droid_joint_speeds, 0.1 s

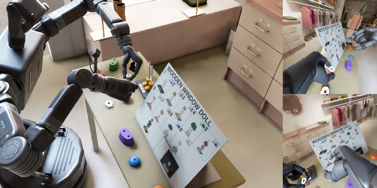R joints 115 59 -75 122 -116 62 -70, 571 -131 238, 29 71 -65, 93 -37 0, 24, tips 15 20 124, 15 74 125, 6 43 74, -10 40 66, -21 39 60. L joints 127 41 -105 103 108 -31 53, 559 0 168, -23 -65 -73, -94 34 0, 7, tips 15 -31 125, 15 -61 125, 7 -45 64, -10 -41 57, -22 -41 52. Torso joints 108. Base. Camera 647 -947 982, -2 72 -70, 100 4 1

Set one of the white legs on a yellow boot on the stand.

[0.00, 0.00, 0.00, 0.00, 0.00, 0.00, 0.00, 0.75, 0.000, 0.000, 0.000, 0.000, 0.000, 0.000, 0.000, 0.000, 0.000, 0.000, 0.000, 0.000, 0.000, 0.000, 0.000, -0.02, 0.13, 0.16, -0.40, 0.10, -0.22, -0.19, 1.00, 0.000, 0.000, 0.000, 0.000, 0.000, 0.000, 0.000, 0.000, 0.000, -0.008, -0.013, -0.015, 0.000, 0.000, 0.000, 0.000, 0.000, 0.000, 0.00]
